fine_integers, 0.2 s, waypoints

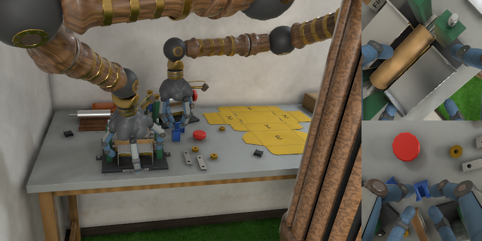R 538 234 83, -2 -8 -100, -29 96 -7, 41, tips 0 -31 179, 30 0 179, 0 30 179, -30 0 179. L 399 432 66, 31 -20 -93, -19 -97 14, 134, tips 0 77 179, 76 0 178, 1 -77 179, -76 0 179. Base. Camera -489 649 594, 84 -35 -41, -36 -93 6
53822,23410,8348,4494,-30783,1228,4108,0,-3083,17872,2987,42,17867,11,2985,17875,-3022,3,17886,39926,43198,6598,29146,-2525,4965,13388,0,7668,17899,7587,-23,17849,50,-7680,17915,-7626,25,17871,0,0,0

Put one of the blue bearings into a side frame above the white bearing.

53787,23357,7392,36,-31333,471,4201,0,-3119,17888,3049,41,17891,11,3047,17899,-3083,3,17910,39932,43212,6596,29147,-2523,4962,13358,0,7640,17899,7558,-22,17866,50,-7638,17915,-7667,25,17871,6,-4,-1
